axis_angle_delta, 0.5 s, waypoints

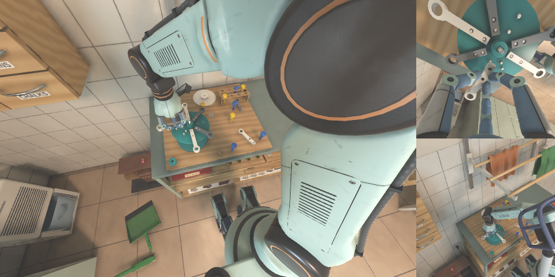R 395 241 155, -1 -1 -100, -100 -3 1, 14, tips 0 -18 147, 10 8 145, -11 8 145. Base. Camera 54 194 596, 48 -12 -87, -25 -97 0

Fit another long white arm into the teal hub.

position: 0.0 -0.1 -1.3; rotation: 0.59 -0.71 0.38 0.9; gripper: 0.0; thumb: 0.0 0.6 -0.3; index: -0.3 -0.4 -0.2; middle: 0.2 -0.3 -0.2
base: 0.0 0.0 0.0
